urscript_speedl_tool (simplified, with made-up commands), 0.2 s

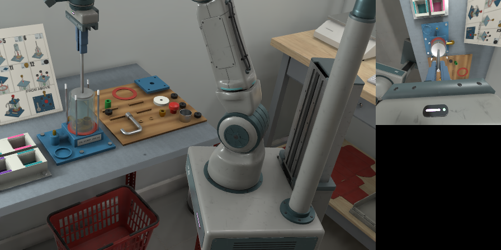R -236 580 1227, 0 100 0, -58 0 82, 10. Base. Camera 1750, 6 55 83, 99 -12 0

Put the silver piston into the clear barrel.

speedl(in_tool([0.000, 0.000, 0.125, 0.00, 0.00, 0.00]), a=5)
rq_move(239)
set_base([0.000, 0.000, 0.00])
